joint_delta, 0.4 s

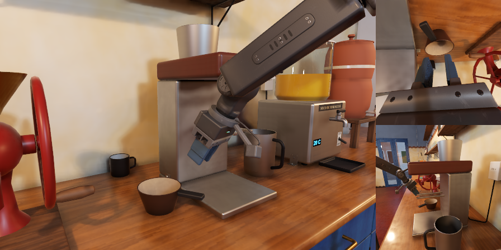R joints -20 4 119 7 26 -7, 415 109 174, 46 23 -86, -37 93 4, 26. Camera -15 437 333, 81 -56 -16, -56 -83 -1

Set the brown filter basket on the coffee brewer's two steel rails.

R562539520712449180530
